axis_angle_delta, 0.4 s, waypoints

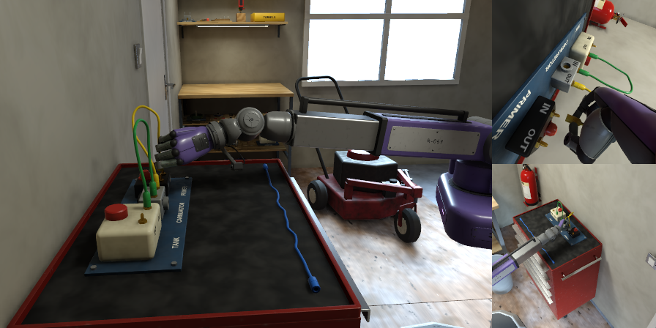R 805 466 83, 94 6 -34, -4 100 8, 0, tips 18 37 103, 19 58 104, 7 33 70, -8 29 65, -17 31 57. Camera 334 1229 363, 30 -90 -31, -95 -32 -1

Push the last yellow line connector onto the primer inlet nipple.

position: 0.4 -0.1 -0.4; rotation: -0.70 -0.71 0.08 0.8; thumb: 0.2 1.2 -0.7; index: 0.3 -1.3 -0.9; middle: 0.0 0.0 0.0; ring: 0.0 0.0 -0.1; little: 0.1 0.0 0.1
